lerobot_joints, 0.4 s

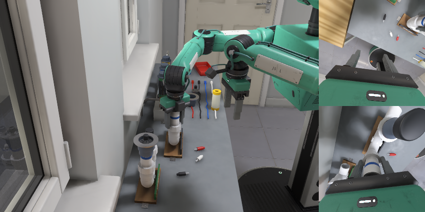R joints 94 -4 -95 58 -84 88 -50, 664 113 143, 0 -1 -100, -93 -38 1, 54. L joints 121 59 -103 108 110 -99 50, 521 323 309, -1 0 -100, 2 -100 0, 70. Torso joints 548. Base. Camera 909 1187 828, -15 -86 -48, -99 17 1
{"right_j1.pos": 93.6, "right_j2.pos": -3.9, "right_j3.pos": -95.3, "right_j4.pos": 58.2, "right_j5.pos": -84.4, "right_j6.pos": 87.7, "right_j7.pos": -50.5, "right_grip.pos": 49, "left_j1.pos": 121.2, "left_j2.pos": 59.0, "left_j3.pos": -102.8, "left_j4.pos": 108.2, "left_j5.pos": 109.5, "left_j6.pos": -98.8, "left_j7.pos": 50.1, "left_grip.pos": 64, "t1.pos": 547.7, "forward.pos": 0.0, "left.pos": 0.0, "turn_left.pos": 0.0}

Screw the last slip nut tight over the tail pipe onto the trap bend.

{"right_j1.pos": 95.3, "right_j2.pos": -3.8, "right_j3.pos": -97.5, "right_j4.pos": 58.7, "right_j5.pos": -81.7, "right_j6.pos": 86.3, "right_j7.pos": 0.3, "right_grip.pos": 43, "left_j1.pos": 121.6, "left_j2.pos": 58.8, "left_j3.pos": -102.6, "left_j4.pos": 107.9, "left_j5.pos": 109.9, "left_j6.pos": -99.3, "left_j7.pos": 50.0, "left_grip.pos": 64, "t1.pos": 542.4, "forward.pos": -0.1, "left.pos": 0.0, "turn_left.pos": 0.0}
